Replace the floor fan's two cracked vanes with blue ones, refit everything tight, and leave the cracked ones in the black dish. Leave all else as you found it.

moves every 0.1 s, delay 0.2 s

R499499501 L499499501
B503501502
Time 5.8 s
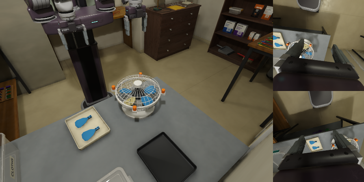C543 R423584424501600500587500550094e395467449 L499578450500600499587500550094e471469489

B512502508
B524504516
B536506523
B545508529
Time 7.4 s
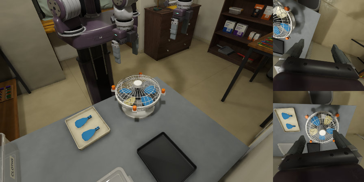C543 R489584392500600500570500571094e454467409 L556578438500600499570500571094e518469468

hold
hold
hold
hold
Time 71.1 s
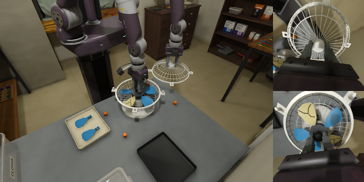C543 R501627386501600500422501563029e476505398 L553625439500600500599500488041e533503455

R498499500501450500500
R498499500501449500500
R498499500500449501500
R498499500500449500500
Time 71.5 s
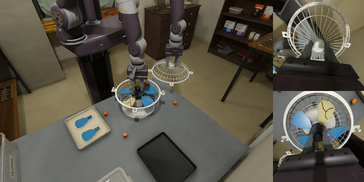C543 R500627386501600501400501490029e476505398 L553625439500600500599500488041e533503455

R498499500500453500500
R498499500500471500500
R498499500500490500500
hold
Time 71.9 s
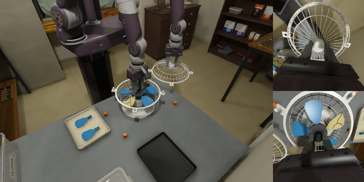C543 R500627386500600500431500427029e476505398 L553625439500600500599500488041e533503455

hold
R498499500500516500510
R499499500500534500508
R499499500500544500500
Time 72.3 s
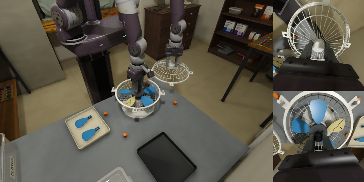C543 R500627386500600500432500427030e476505398 L554625439500600500599500488041e533503455

R499499500500548500500
R499499500499549500500
R499499500499550501500e504499499 Le499500500
R499499501500550500500
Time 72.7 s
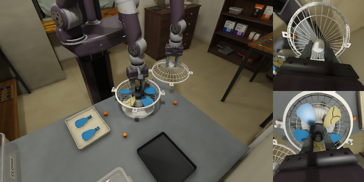C543 R500627386500600500401500486037e476504398 L553625439500600500599500488041e533503455

R499499501500550500500
R499499500500550500500
R499499500499550500500
R499500500499550500500
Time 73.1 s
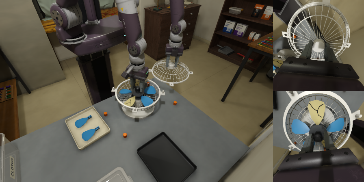C543 R500627386500600500419500559037e476504398 L553625439500600500599500488041e533503455

R499500500500550500500
R499499500500550500500
R499499500500550500500
R499499501500550500500
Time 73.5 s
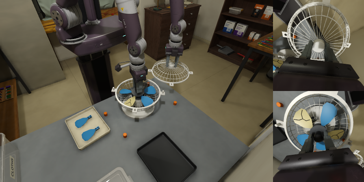C543 R500627386500600500483500599037e477504398 L553625439500600500599500488041e533503455

R499499501500551500500
R499499500500550500500
R499499500500546500500
R499500500500529500500
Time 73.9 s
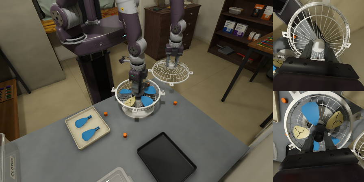C543 R500627386500600500557500582037e476504398 L553625439500600500599500488041e533503455

R499500501500507500463
R499499501500485500500
R498499501500468500500
R498499501500457500500
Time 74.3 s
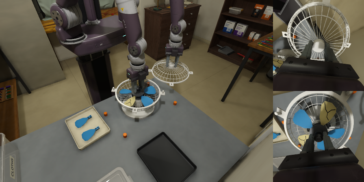C543 R500627386500600500579500561029e477504398 L554625439500600500599500488041e533503455

R498499500500451500500
R498499500500450500500
R498498500501450500500
R498498500501450500500
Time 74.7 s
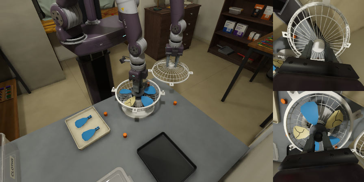C543 R501627386500600500524500597028e477504398 L554625439500600500599500488041e533503455

R498498500501449500500
R498498500501450500500
R498498500501450500500
R498498500501450500500
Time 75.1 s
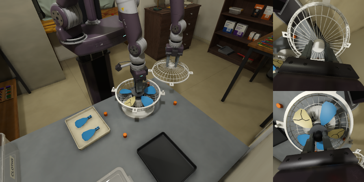C543 R500627386500600500450500586028e476504398 L554625439500600500599500488041e533503455

R498498500501450500500
R498498500500450500500
R498498500500449500500
R498498500500449500500
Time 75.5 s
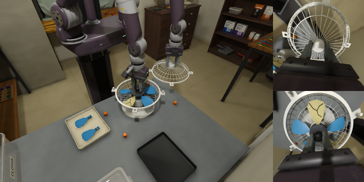C543 R500627386501600500404500527028e476504398 L554625439500600500599500488041e533503455

R498498500500450500500
R498498500500450500500
R498498500500454500500
R499497500500471500500
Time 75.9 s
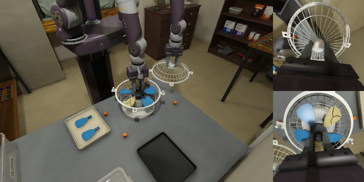C543 R500627386500600500412500452028e476504398 L554625439500600500599500488041e533503455

R499496500
hold
hold
hold
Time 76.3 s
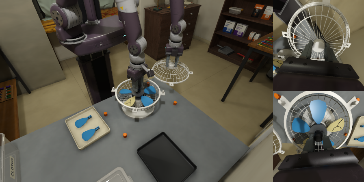C543 R500626386500600500434500425028e476503398 L553625439500600500599500488041e533503455

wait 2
R497492497500503500500
R495487492500507500500
R489492479500516500500
R483500467500526500500
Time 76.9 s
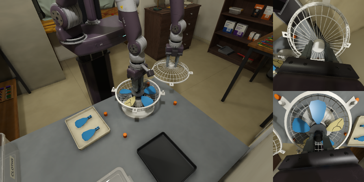C543 R500624385500600500432500427028e474501398 L554625439500600500599500488041e533503455

R479504457500532500500
R476505451500535501500
R475506450499537501500
R475507451499537501500
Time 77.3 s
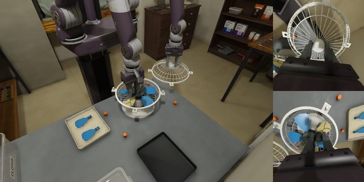C543 R492624369500600501408501460028e468503385 L553625439500600500599500488041e533503455

R476509451499536500500
R477514452498536500500
R478521455498536501500
R480528458499537501500
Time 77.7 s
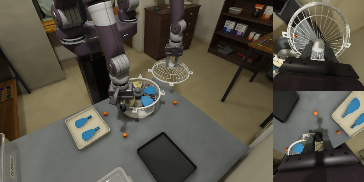C543 R481628347501600501401501515028e460510372 L553625439500600500599500488041e533503455

R483538465499537501500
R487544473498535500500
R492545483498529500500
R496541492499522500500
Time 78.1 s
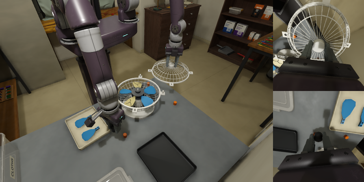C543 R472643331500600501424499565028e456527360 L553625439500600500599500488041e533503455

R498530497499513500500
R499518500499505500500
R500507501499501500500
R500501501
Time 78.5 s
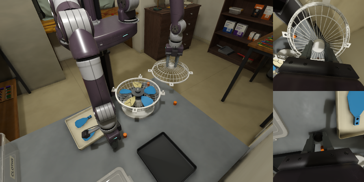C543 R470658327500600501446499584028e456540357 L553625439500600500599500488041e533503455

hold
hold
R500499500
hold
hold
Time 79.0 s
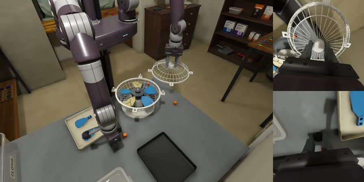C543 R470659327500600500446500584028e456540357 L553625439500600500599500488041e533503455

hold
R499499502500500500517
hold
hold
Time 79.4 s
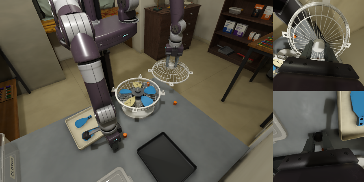C543 R470659327500600500446500584028e456540357 L553625439500600500599500488041e533503455

R500499500
hold
R500492502
R500482503
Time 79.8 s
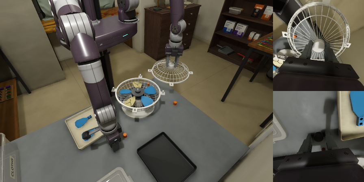C543 R470659327500600500446500584045e456540357 L553625439500600500599500488041e533503455

R501467506
R504454511
R508449519
R512451528
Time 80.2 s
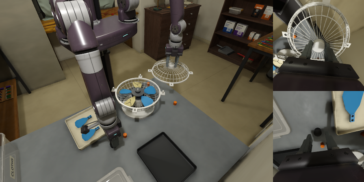C543 R472646329500600500446501584045e456527360 L553625439500600500599500488041e533503455

R516459537
R519467544
R522476549
R523483552
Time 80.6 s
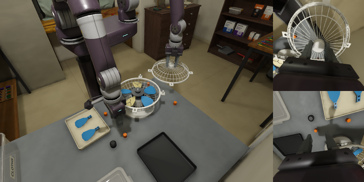C543 R479628344500600499446501584045e459509372 L553625439500600500599500488041e533503455

R524490553
R525495553
R523498553501500500500
R522500551
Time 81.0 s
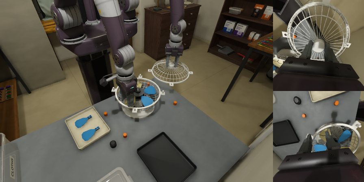C543 R491623366500600499446501584045e467502387 L553625439500600500599500488041e533503455

R518501542
R513500530
R507500517
hold
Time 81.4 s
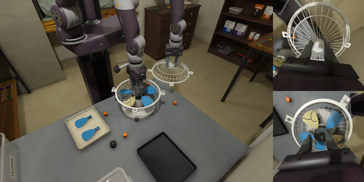C543 R500623384500600500446500584045e474501398 L553625439500600500599500488041e533503455

hold
hold
R499499501
hold
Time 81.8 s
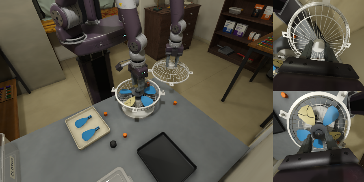C543 R500623385500600500446500584045e474502399 L553625439500600500599500488041e533503455

hold
R499506501e500507501 Le497502502
R499512502
R499513502
R500511501
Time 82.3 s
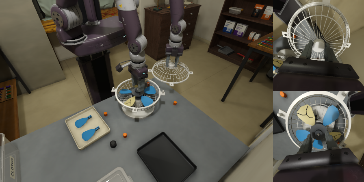C543 R500626386500600500446500584045e475504399 L553625439500600500599500488041e532504456

R499509500
R499506500
hold
R499500501499500500460
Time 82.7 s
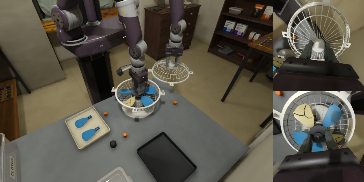C543 R501630386500600500446500584045e477508398 L553625439500600500599500488041e532504456

R499499500499500500460
R499499500500500500469
hold
hold
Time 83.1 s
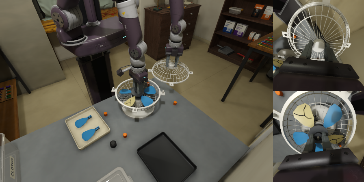C543 R501630386500600500446500584025e477508398 L553625439500600500599500488041e532504456

R499496500
R499494500
R499491501
R499489501
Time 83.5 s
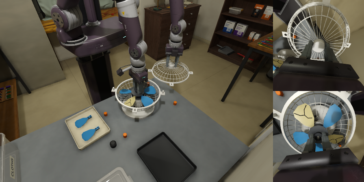C543 R501629386500600500446500584025e476507398 L553625439500600500599500488041e532504456

R499485500
R498483499500501500500
R493482493500504500500
R488483484500507500500
